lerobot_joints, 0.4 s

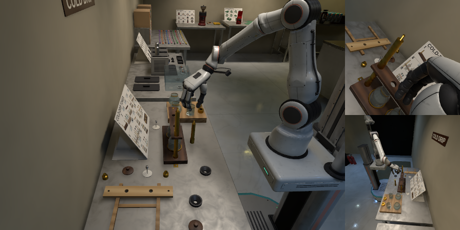R joints 57 12 117 31 63 -127, 426 -310 269, 1 0 -100, 92 39 1, 35, tips 22 39 177, 33 95 178, 9 95 178, -14 57 93, -31 56 84. Torso joints 553. Base. Camera 618 702 840, -7 -85 -53, -100 6 3
{"j1.pos": 56.8, "j2.pos": 12.2, "j3.pos": 117.3, "j4.pos": 30.8, "j5.pos": 62.7, "j6.pos": -127.1, "grip.pos": 26, "thumb_x.pos": 21.6, "thumb_y.pos": 38.6, "thumb_z.pos": 176.9, "index_x.pos": 33.4, "index_y.pos": 94.8, "index_z.pos": 178.1, "middle_x.pos": 8.9, "middle_y.pos": 94.6, "middle_z.pos": 178.0, "ring_x.pos": -14.0, "ring_y.pos": 56.8, "ring_z.pos": 93.5, "little_x.pos": -30.7, "little_y.pos": 55.9, "little_z.pos": 84.1, "t1.pos": 552.6, "forward.pos": 0.0, "left.pos": 0.0, "turn_left.pos": 0.0}

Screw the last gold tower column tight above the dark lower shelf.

{"j1.pos": 58.3, "j2.pos": 22.7, "j3.pos": 110.9, "j4.pos": 24.7, "j5.pos": 69.8, "j6.pos": -142.7, "grip.pos": 26, "thumb_x.pos": 21.7, "thumb_y.pos": 38.7, "thumb_z.pos": 176.9, "index_x.pos": 33.3, "index_y.pos": 95.2, "index_z.pos": 178.1, "middle_x.pos": 8.9, "middle_y.pos": 94.5, "middle_z.pos": 178.0, "ring_x.pos": -14.0, "ring_y.pos": 56.7, "ring_z.pos": 93.5, "little_x.pos": -30.5, "little_y.pos": 56.0, "little_z.pos": 84.1, "t1.pos": 552.6, "forward.pos": 0.0, "left.pos": 0.0, "turn_left.pos": 0.0}
